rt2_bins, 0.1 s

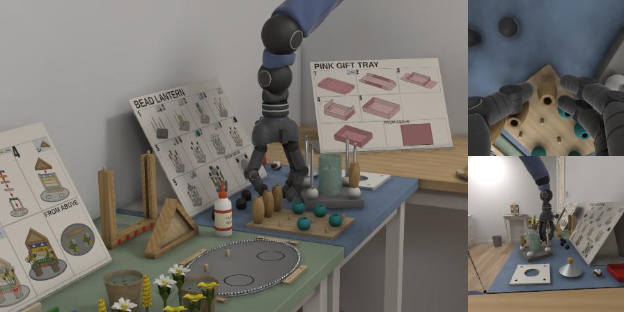R 652 -516 53, 0 0 -100, -92 -39 0, 32, tips 0 -28 176, 15 27 178, -15 27 178. Base. Camera 729 1198 538, 1 -97 -23, -100 -1 -2

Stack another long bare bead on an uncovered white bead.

0 128 128 128 128 128 128 206 128 130 128 128 126 128 128 125 128 128 128 128
